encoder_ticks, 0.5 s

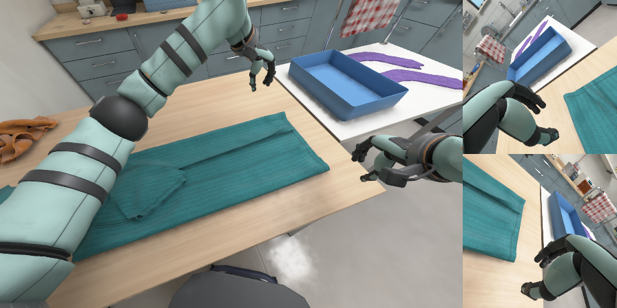R joints 166 86 -147 144 -134 63 -104, 452 -223 101, 1 0 -100, 100 -1 1, 36, tips 12 15 105, 17 64 105, 4 63 105. L joints 98 32 -40 68 98 -95 32, 674 9 152, -1 0 -100, -69 73 0, 36, tips 13 -15 105, 18 -63 106, 3 -63 105. Torso joints 117. Base. Head 9 36. Camera 238 14 406, 57 13 -81, 16 -99 -5
3940,3021,378,3690,529,2760,864,36,12,15,105,17,64,105,4,63,105,3165,2412,1592,2821,3165,964,2411,36,13,-15,105,18,-63,106,3,-63,105,117,0,0,2048,2155,2462

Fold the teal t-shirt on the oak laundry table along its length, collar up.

3871,2970,472,3679,525,2847,950,40,12,13,105,17,66,105,4,65,105,3166,2377,1596,2773,3151,992,2348,40,13,-13,105,18,-65,106,3,-65,105,116,0,0,2048,2155,2463
